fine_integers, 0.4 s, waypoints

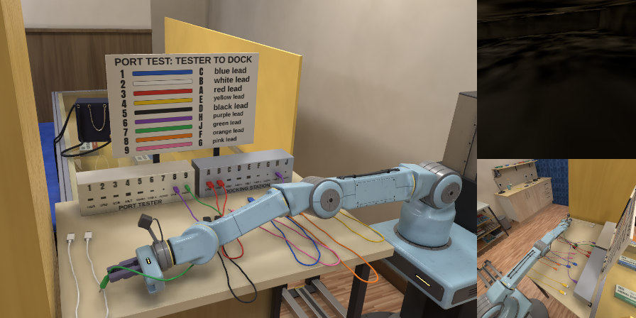R 980 16 47, 99 2 -14, -4 99 -13, 9. Base. Camera 1055 758 599, -39 -84 -38, -91 41 5
97955,1570,4737,-1275,17030,-823,887,0,0,0

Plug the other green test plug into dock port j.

97388,1250,4092,-1190,17206,-917,0,3,9,0
